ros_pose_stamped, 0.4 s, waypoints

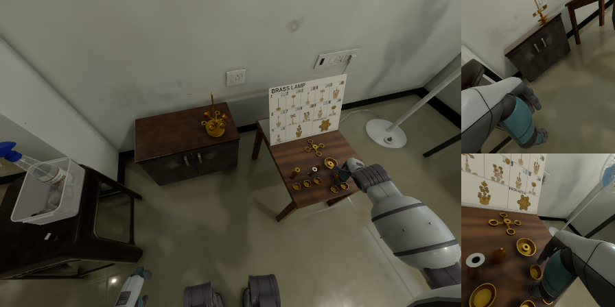R 528 -569 448, 0 0 -100, 73 -68 0, 28, tips 22 25 153, 22 91 155, 8 54 92. L 200 339 336, -1 0 -100, -100 0 1, 45, tips 21 -25 153, 30 -91 154, 6 -91 154. Base. Head -7 58. Camera 246 -8 1214, 52 -6 -85, -12 -99 0
right_pose: {position: {x: 0.5280, y: -0.5687, z: 0.4480}, orientation: {x: -0.916, y: -0.401, z: -0.003, w: 0.000}}
right_gripper: {position: 0.0276}
right_thumb: {thumb_x: 0.0216, thumb_y: 0.0246, thumb_z: 0.1531}
right_index: {index_x: 0.0222, index_y: 0.0912, index_z: 0.1551}
right_middle: {middle_x: 0.0084, middle_y: 0.0541, middle_z: 0.0925}
left_pose: {position: {x: 0.2005, y: 0.3392, z: 0.3363}, orientation: {x: 0.707, y: -0.707, z: -0.003, w: 0.003}}
left_gripper: {position: 0.0455}
left_thumb: {thumb_x: 0.0213, thumb_y: -0.0250, thumb_z: 0.1527}
left_index: {index_x: 0.0298, index_y: -0.0907, index_z: 0.1545}
left_middle: {middle_x: 0.0058, middle_y: -0.0912, middle_z: 0.1542}
base: {forward: 0.0000, left: 0.0000, turn_left: 0.000}
head: {pan: -0.122, tilt: 1.014}

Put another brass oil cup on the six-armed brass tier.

right_pose: {position: {x: 0.5286, y: -0.5685, z: 0.4470}, orientation: {x: -0.916, y: -0.401, z: -0.004, w: -0.001}}
right_gripper: {position: 0.0212}
right_thumb: {thumb_x: 0.0216, thumb_y: 0.0296, thumb_z: 0.1531}
right_index: {index_x: 0.0232, index_y: 0.0842, index_z: 0.1551}
right_middle: {middle_x: 0.0080, middle_y: 0.0542, middle_z: 0.0918}
left_pose: {position: {x: 0.2004, y: 0.3392, z: 0.3362}, orientation: {x: 0.707, y: -0.707, z: -0.003, w: 0.003}}
left_gripper: {position: 0.0456}
left_thumb: {thumb_x: 0.0214, thumb_y: -0.0248, thumb_z: 0.1528}
base: {forward: 0.0001, left: 0.0000, turn_left: 0.000}
head: {pan: -0.119, tilt: 1.014}
